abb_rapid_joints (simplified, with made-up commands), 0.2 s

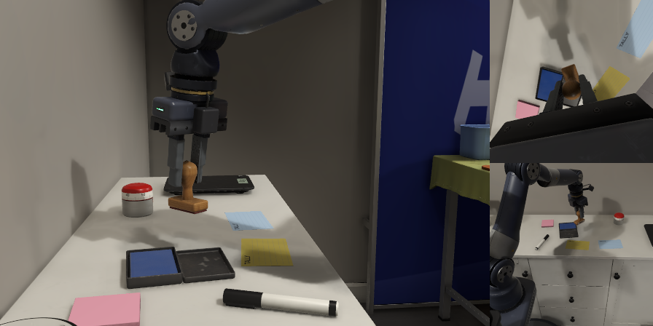R joints 31 42 65 -3 64 19, 541 -299 123, 10 -11 -99, -75 -66 0, 30. Torso joints 426. Camera 517 434 261, -9 -98 -16, -100 9 0
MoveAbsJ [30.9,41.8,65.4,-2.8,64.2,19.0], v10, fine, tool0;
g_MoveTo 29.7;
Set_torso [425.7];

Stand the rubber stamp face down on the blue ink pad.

MoveAbsJ [28.4,42.4,64.7,-4.6,65.1,30.7], v100, fine, tool0;
g_MoveTo 0.3;
